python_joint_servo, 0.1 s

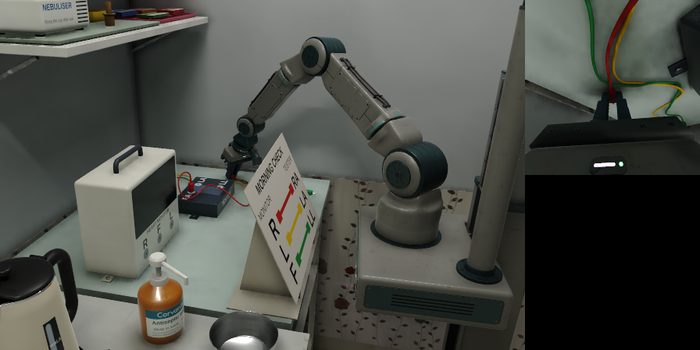R joints 42 51 7 88 -19 15 16, 595 -414 17, 36 -28 -89, 61 79 0, 13. Torso joints 452. Base. Camera 217 1084 645, 16 -91 -38, -98 -19 2
arm.servo_j([0.738, 0.884, 0.121, 1.544, -0.339, 0.258, 0.280])
arm.gripper.move(0.013)
torso.move(0.452)
base.move(0.000, 0.000, 0.000)

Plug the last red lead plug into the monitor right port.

arm.servo_j([0.760, 0.831, 0.158, 1.563, -0.338, 0.296, 0.248])
arm.gripper.move(0.000)
